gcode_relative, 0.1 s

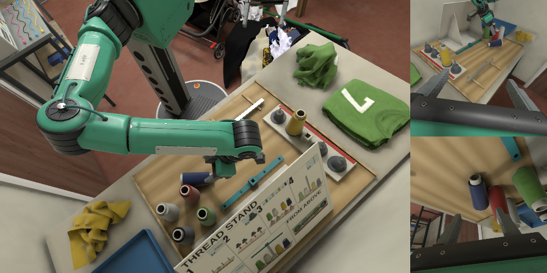R 520 -465 138, -45 -31 -84, 57 -82 0, 66. L 471 40 253, 22 -88 -41, -97 -21 -7, 110. Camera 704 -587 769, -35 30 -89, 86 49 -17

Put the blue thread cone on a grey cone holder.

T1 G91 G1 X-2.4 Y-3.0 Z-11.6 A-0.5 B0.9 C0.0 S65.6
